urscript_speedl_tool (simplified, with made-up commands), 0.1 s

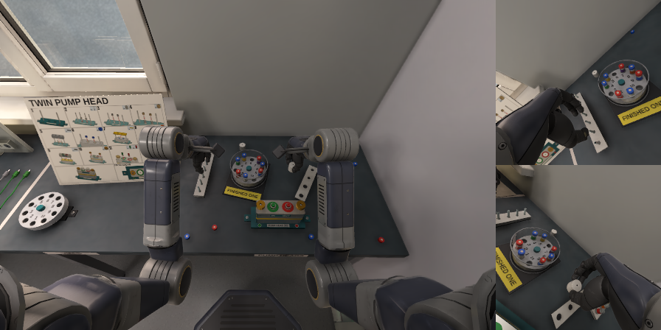R 141 503 393, -1 100 0, -13 -1 99, 18, tips 15 30 124, 24 62 126, 6 63 125, -10 42 56, -22 41 51. L -140 503 394, -1 100 -1, -14 -1 -99, 31, tips 15 -24 124, 24 -70 125, 6 -70 125, -10 -40 66, -22 -39 59. Base. Head 0 52. Camera 636, 0 79 61, 100 0 0

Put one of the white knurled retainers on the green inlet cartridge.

right: speedl(in_tool([0.000, 0.000, 0.000, 0.00, 0.00, 0.00]), a=5)
right: rq_move(247)
right: set_thumb([0.000, 0.000, 0.000])
right: set_index([0.000, 0.000, 0.000])
right: set_middle([0.000, 0.000, 0.000])
right: set_ring([0.000, 0.000, 0.000])
right: set_little([0.000, 0.000, 0.000])
left: speedl(in_tool([0.031, -0.064, 0.019, 0.00, 0.00, 0.00]), a=5)
left: rq_move(163)
left: set_thumb([0.000, 0.000, 0.000])
left: set_index([0.000, 0.000, 0.000])
left: set_middle([0.000, 0.000, 0.000])
left: set_ring([0.000, 0.000, 0.000])
left: set_little([0.000, 0.000, 0.000])
set_base([0.000, 0.000, 0.00])
set_head([0.00, 0.00])
